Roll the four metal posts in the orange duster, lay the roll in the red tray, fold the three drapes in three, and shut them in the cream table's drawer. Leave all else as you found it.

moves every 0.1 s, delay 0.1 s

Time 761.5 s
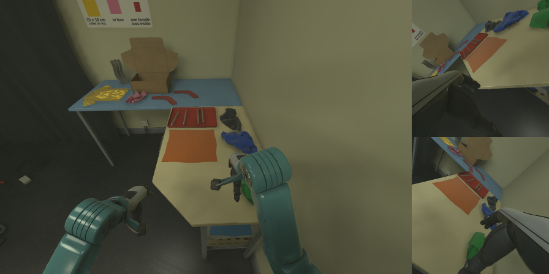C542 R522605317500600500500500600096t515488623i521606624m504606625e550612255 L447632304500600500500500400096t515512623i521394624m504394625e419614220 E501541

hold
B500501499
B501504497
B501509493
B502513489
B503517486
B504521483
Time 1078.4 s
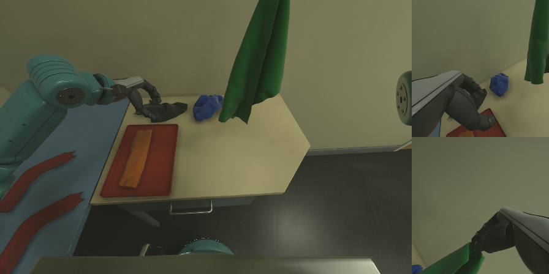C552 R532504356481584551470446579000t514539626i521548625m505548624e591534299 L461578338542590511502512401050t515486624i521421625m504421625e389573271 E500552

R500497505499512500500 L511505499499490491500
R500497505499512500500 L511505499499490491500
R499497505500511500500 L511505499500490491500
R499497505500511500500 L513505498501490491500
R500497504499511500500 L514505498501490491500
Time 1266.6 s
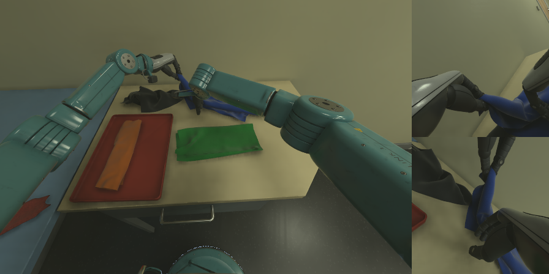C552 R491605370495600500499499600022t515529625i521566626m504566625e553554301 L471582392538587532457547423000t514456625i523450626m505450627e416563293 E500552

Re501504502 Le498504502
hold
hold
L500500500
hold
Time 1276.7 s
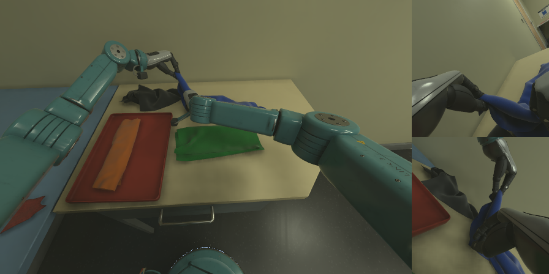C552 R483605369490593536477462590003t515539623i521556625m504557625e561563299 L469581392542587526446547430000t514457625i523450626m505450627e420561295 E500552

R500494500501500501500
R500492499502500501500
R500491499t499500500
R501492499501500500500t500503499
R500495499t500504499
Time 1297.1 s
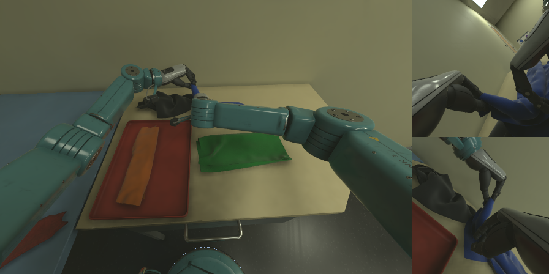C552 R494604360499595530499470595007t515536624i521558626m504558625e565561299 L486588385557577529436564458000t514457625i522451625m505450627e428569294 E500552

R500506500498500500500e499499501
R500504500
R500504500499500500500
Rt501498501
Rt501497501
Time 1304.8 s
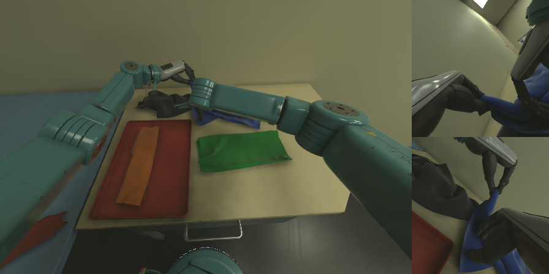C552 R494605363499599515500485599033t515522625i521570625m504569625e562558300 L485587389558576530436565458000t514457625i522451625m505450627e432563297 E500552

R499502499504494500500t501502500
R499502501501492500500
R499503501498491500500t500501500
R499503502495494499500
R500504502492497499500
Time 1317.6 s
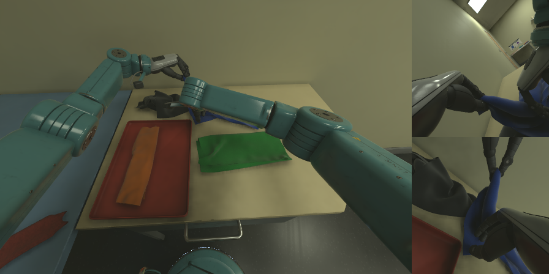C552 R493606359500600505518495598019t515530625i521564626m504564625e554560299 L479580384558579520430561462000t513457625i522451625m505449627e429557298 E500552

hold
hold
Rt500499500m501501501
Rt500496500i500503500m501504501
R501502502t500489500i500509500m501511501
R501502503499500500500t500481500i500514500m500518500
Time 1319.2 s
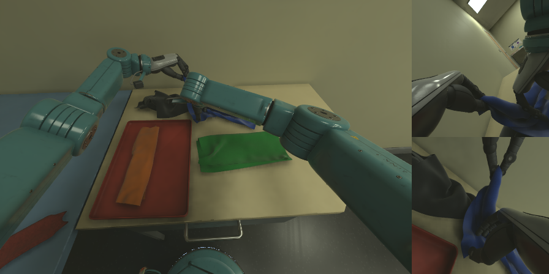C552 R494607362500600502518498598023t516533621i520564623m504577624e553559299 L479580384558579520430561462000t513457625i522451625m505449627e430557298 E500552

R500500503t499496501i500499501
R501500503t499494502
Rt499495502i501501502m500498501
Rt500496501
Rt500497501
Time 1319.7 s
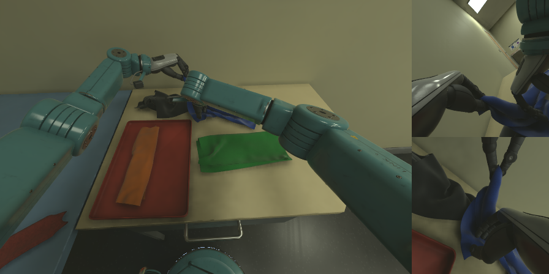C552 R494606364500600502518498598023t516529623i521563625m504570625e552559299 L479580384558579520430561462000t513457625i522451625m505449627e430557298 E500552

Rm500498500
hold
R500500499t500498501m500499500
R500496498503498500500t500495501i500505501m500503501
R500492496506495499500t500490501i500512501m500508501
R501488494507493499500t500488500i500515500m500510500
R502487494507491499500i500512500
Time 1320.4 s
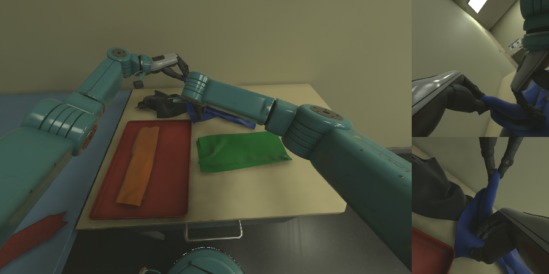C552 R494604362500600508513492599035t515522624i521570626m504573626e557559300 L479580384558579520430561462000t513457625i522451625m505449627e430557298 E500552

R502490495505488499500e520495502
R502493497502486500500
R502494498499486500500m500501500
R502494498498485500500
R502495497499485500500
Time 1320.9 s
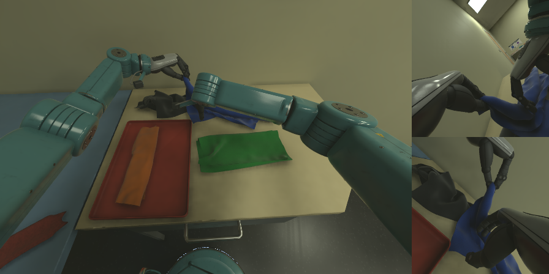C552 R495599360498599512487488598050t515514624i521579626m504579625e567557300 L479580384558579520430561462000t513457625i522451625m505449627e429557298 E500552

R502495498499485500500
R502495498499485500500
R502495498499485500500
R502496499499485500500
R501497500498485500500
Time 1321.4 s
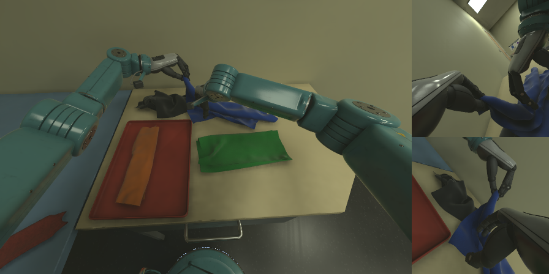C552 R496596359495599510460489591050t515514624i521579626m504579625e574556300 L479580384558579520430561462000t513457625i522451625m505449627e429557298 E500552

R500499501498485499500
R499500502498485499500e502493501
R499500503497486499500
R499500503497486499500
R499501502498485498500
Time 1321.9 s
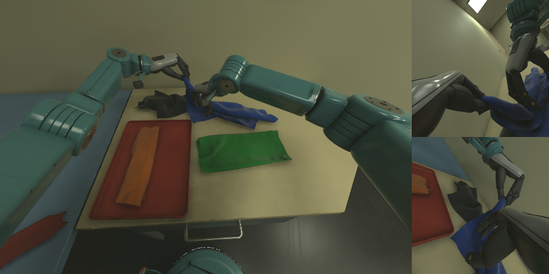C552 R496596360496600504437494577050t515514624i521579626m504579625e574553300 L479580384558579520430561462000t513457625i522451625m505449627e429557298 E500552

R499501502498485498500
R499501503498485498500
R499501503498486498500
R499501502499488498500
R499500501499491499500
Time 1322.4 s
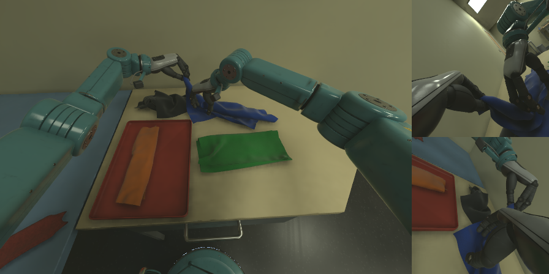C552 R495597361498600500420499560050t515514624i521579626m504579625e570553301 L479580384558579520430561462000t513457625i522451625m505449627e429557298 E500552

hold
hold
hold
R498502502500499499500 L499502499
R496503504 L499504499
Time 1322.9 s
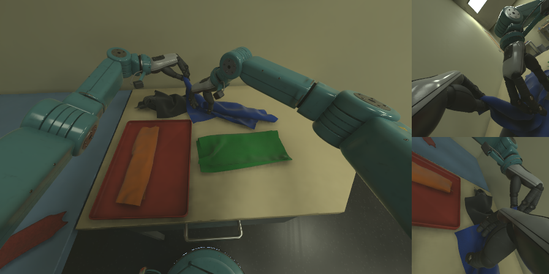C552 R495597361499600500416500555050t515514624i521579626m504579625e568553301 L479580384558579520430561462000t513457625i522451625m505449627e429557298 E500552

R494503506500498500500 L498506499500500499500
R493504507500498500500 L499507499
R494506506 L499507499
R495506504500499500500 L499506499
R498508502 L499506498
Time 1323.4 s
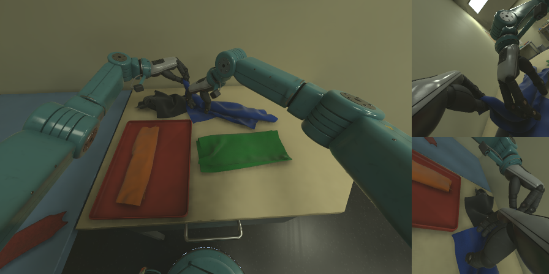C552 R492599364500600499415500553050t515514624i521579626m504579625e562553301 L479583384559578520431562462000t513457625i522451625m505449627e429559298 E500552

R499510501 L499505498
R500511501 L499505499
R500511500 L499504499
R500510500 L500504499
R500508500 L499504499
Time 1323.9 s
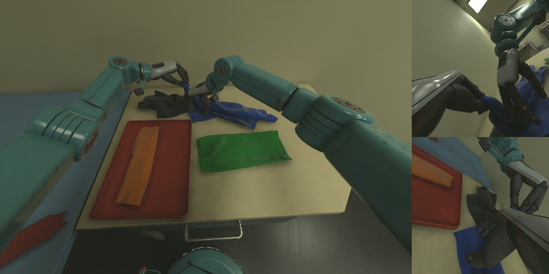C552 R491605365500600499415500552050t515514624i521579626m504579625e561556301 L478586383559578520431562462000t513457625i522451625m505449627e429561297 E500552

R500505500
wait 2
Ri500500499
hold
R500502500
R500503500
R500504500
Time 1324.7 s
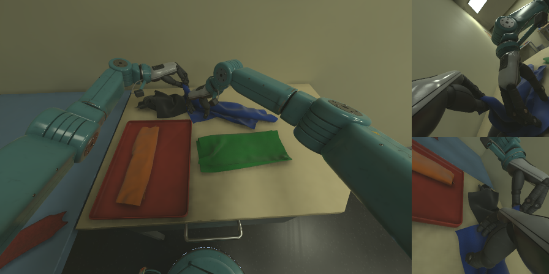C552 R491607365500600500415500552050t515514624i521579625m504579625e560557301 L478587383559578520431562462000t513457625i522451625m505449627e428561297 E500552

hold
Ri499500501
R501505500t500500501
hold
R501505500t500501501m500500501
Ri500501500
hold
Rt500503500i500497500m500497500
R501505500t500509500i500491500m500491500
Rt500512500i500488500m500487500
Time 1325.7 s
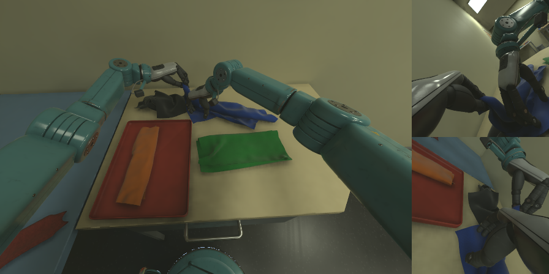C552 R491606365500600500415500552046t515515625i521576626m504576626e560556301 L478587383559578520431562462000t513457625i522451625m505449627e429561297 E500552

R501504500t500512500i501489500m500489500
Rt500506499
Rt500507499
Rt501511497i500493498m500497498
Rt502518495i499489496m500494497
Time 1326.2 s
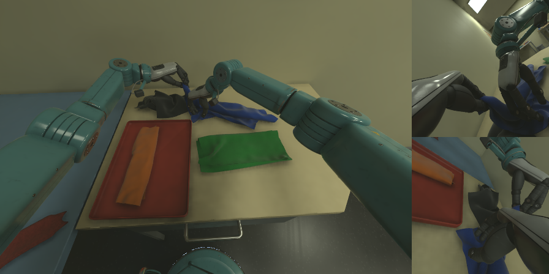C552 R491606365500600499415500552023t515527624i521565625m504565625e560556301 L478587383559578520431562462000t513457625i522451625m505449627e429561297 E500552

Rt502520494i499487496m500493498
Rt501512497i499493498
R500502500t500502500i500498500m500498500
R500503500t500498501i500500501m500500501
Rt500496501i500501501
R500504500t499495502i500502501
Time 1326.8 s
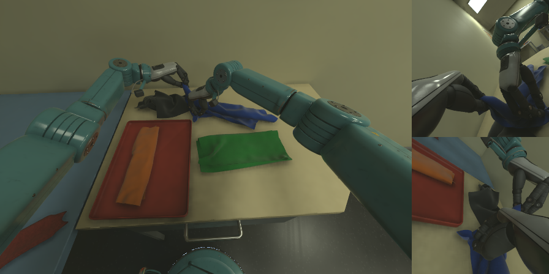C552 R491607365500600500415500552002t516540621i521555623m504559623e560557301 L478586383559578520431562462000t513457625i522451625m505449627e428561297 E500552

Rt499495502i500503501m500501501
Rt499495502i500504502
hold
Rt499495501m500501501
Rt500495501
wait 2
Rt500498501i501502501m500500501
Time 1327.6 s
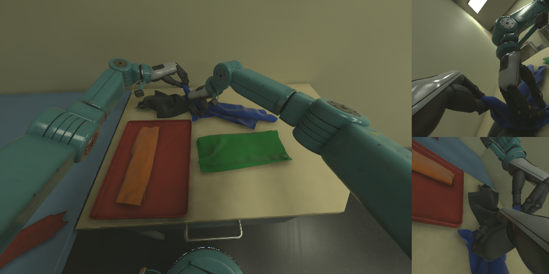C552 R491607365499600500415500552005t516536623i521555624m504558624e560557301 L478587383559578520431562462000t513457625i522451625m505449627e429561297 E500552

Rt500502500i500499500m500499500
Rt500505499i500498499m500498499
R501504500t500506499i500497499
R501504500m500498500
R501504500
hold
Rt500503499i500498500m500499500
hold
Rm500498500
Ri500498499
Rt500504499
Ri500498499
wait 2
Rt501510497i499493498m500497499
Rt502518492i499488495m500494497
Rt502519492i499487495
R501504500t502520492m500494498
hold
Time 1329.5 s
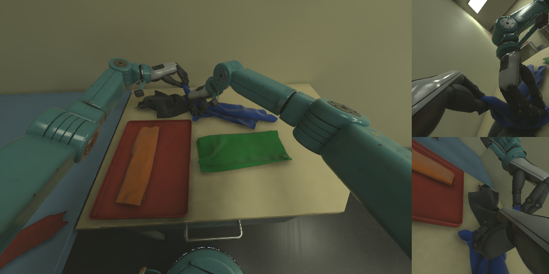C552 R491607365499600500415500552000t516539623i521554625m504553624e560557301 L478587383559578520431562462000t513457625i522451625m505449627e429561297 E500552

Ri499486494
Rt502521491i499485494m501493497
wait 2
R501504500t502522491
Rm500493497
Ri499485493
Ri499484493
R500500500t502523490
R500499500
R500498500m501493497
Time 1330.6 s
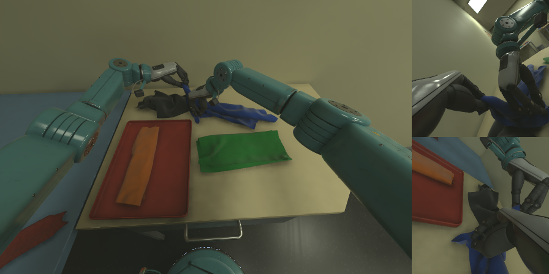C552 R491606365500600499415500552000t516541623i526552624m504552624e560556301 L478587383559578520431562462000t513457625i522451625m505449627e429561297 E500552

R500495500i494486494
R500493501
R500492501t504513494m500495498
R500492501
R500491501i497490495
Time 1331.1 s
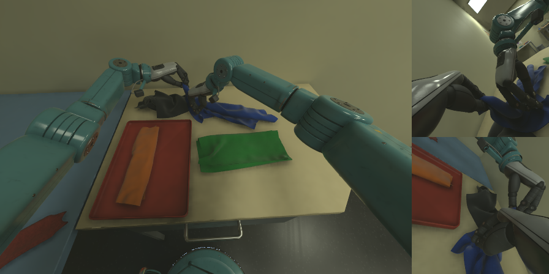C552 R491603365500600499415500552000t514549620i523547623m504550624e560555301 L478586383559578520431562462000t513457625i522451625m505449627e428561297 E500552

R500492501t504513494m500494497
hold
Rt503513494
R500500500i495492496m501494497 L500500500
hold
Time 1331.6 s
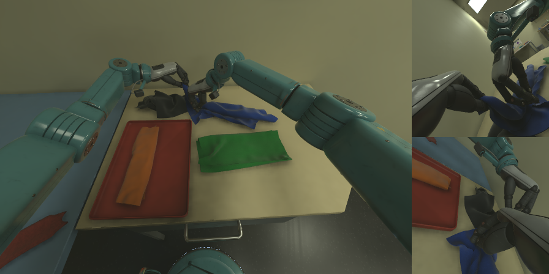C552 R491601365500600499415500552000t515550620i524546623m504550624e560554301 L478587383559578520431562462000t513457625i522451625m505449627e428561297 E500552

Rt503513494i496491496
R500499499500498500500t504508496i498494497m500497498
R500498498500495500500t503493501i500506501m500507500
R500498497500493500500t501478504i499518502m500512501
R500497496500491500500t502475504i500520502m500516501
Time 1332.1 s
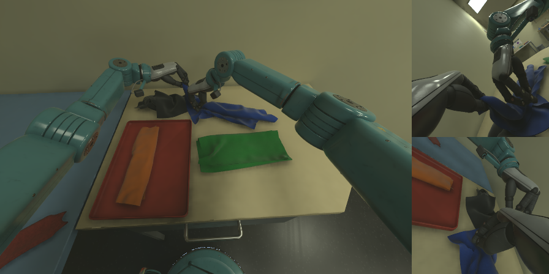C552 R491600364500600500411500545000t513544621i522555624m504558624e560554301 L478586383559578520431562462000t513457625i522451625m505449627e429561297 E500552

R501497496500490500500t501475505i501518503m500515502
R501496496500490500500t500488501i500509501m500508501
R501497496500490500500
R500498496500490500500t501499500i499501499
R500499496500490500500
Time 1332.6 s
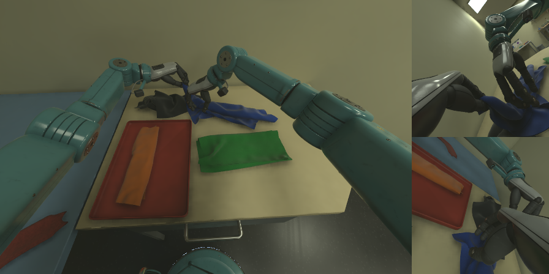C552 R492598362500600500404500530028t515525624i522568626m504568625e558553301 L478586383559578520431562462000t513457625i522451625m505449627e428561297 E500552

R501500497500490500500
R500502497499490500500
R500502497499490500500
R500501497500491500500
R501501497500493500500
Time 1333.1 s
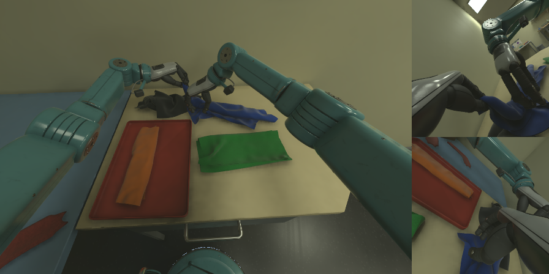C552 R492599361500600499401500512028t515525624i521568625m504568625e554552301 L478587383559578520431562462000t513457625i522451625m505449627e429561297 E500552

R501501498500495500500
hold
hold
R500502501
R499505501
